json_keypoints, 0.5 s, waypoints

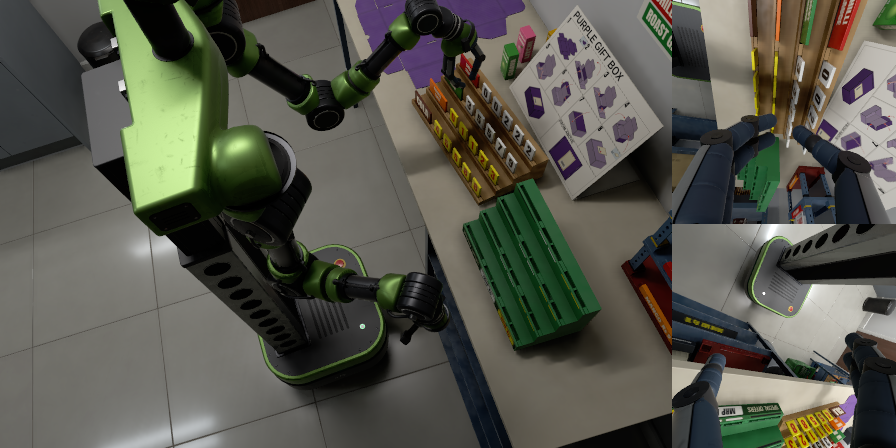R 279 -345 993, -17 46 -87, -52 71 48, 126, tips 0 -75 146, 12 74 147, -12 74 147. L 625 134 1108, 10 -27 -96, 99 9 8, 17, tips 0 18 146, 12 -16 147, -12 -16 147. Base. Camera 165 -703 2210, 1 46 -89, 94 -31 -15
{"right": {"points": [299.6, -400.8, 1097.3, 316.8, -396.9, 957.9, 241.5, -293.2, 1028.1], "thumb": [0.0, -74.9, 145.6], "index": [11.5, 73.7, 146.7], "middle": [-11.5, 73.7, 146.7]}, "left": {"points": [613.0, 166.2, 1222.6, 643.7, 135.7, 1109.1, 606.6, 132.4, 1106.1], "thumb": [0.0, 18.1, 145.7], "index": [11.5, -16.3, 146.7], "middle": [-11.5, -16.4, 146.7]}, "base": [0.0, 0.0, 0.000]}

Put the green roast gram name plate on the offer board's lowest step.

{"right": {"points": [299.6, -399.7, 1097.8, 316.9, -395.9, 958.4, 241.5, -292.2, 1028.4], "middle": [-11.5, 73.6, 146.7]}, "left": {"points": [612.9, 167.2, 1222.5, 643.9, 136.8, 1109.0, 606.4, 133.5, 1105.9], "thumb": [0.0, 18.4, 145.8], "index": [11.5, -16.7, 146.8], "middle": [-11.5, -16.7, 146.8]}, "base": [22.1, 108.9, -0.012]}
